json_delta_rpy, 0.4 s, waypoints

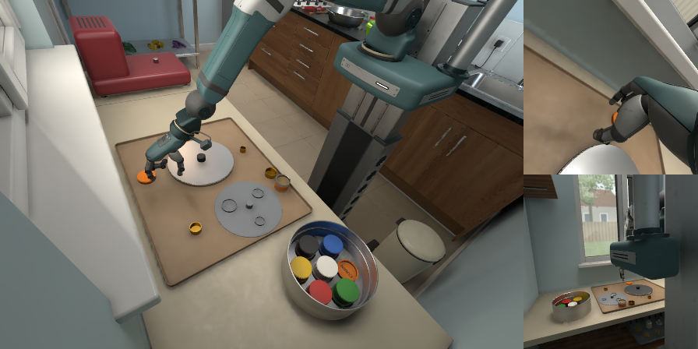R 721 -88 84, 1 2 -100, 98 -19 1, 40, tips 15 9 124, 15 84 126, 6 44 74. Base. Camera 815 434 626, -46 -53 -71, -83 54 14

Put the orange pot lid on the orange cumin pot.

{"arm": {"position": {"x": 43.6, "y": -88.2, "z": -19.9}, "rotation": {"roll": -1.5, "pitch": 0.7, "yaw": -4.2}, "thumb": {"thumb_x": 0.0, "thumb_y": 0.1, "thumb_z": 0.0}, "index": {"index_x": 0.0, "index_y": 0.2, "index_z": 0.0}, "middle": {"middle_x": 0.0, "middle_y": -0.7, "middle_z": -0.5}}}
